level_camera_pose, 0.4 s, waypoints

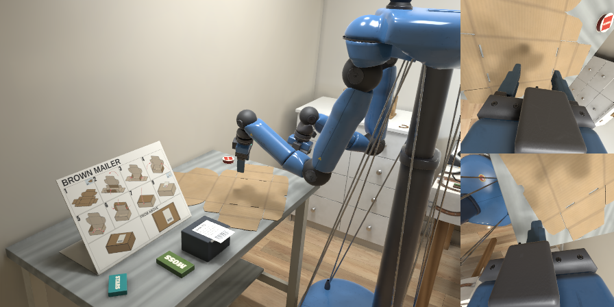R 277 677 1555, -20 98 5, -85 -20 50, 0. L 71 658 1522, -1 94 35, 27 -34 90, 65. Base. Camera 1590, 1 38 93, 100 -3 0
R569669639480598505415480550000 L518664631499594535527466590065 B500500500

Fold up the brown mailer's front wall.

R569669639480598505416480550000 L518664630 B497490534
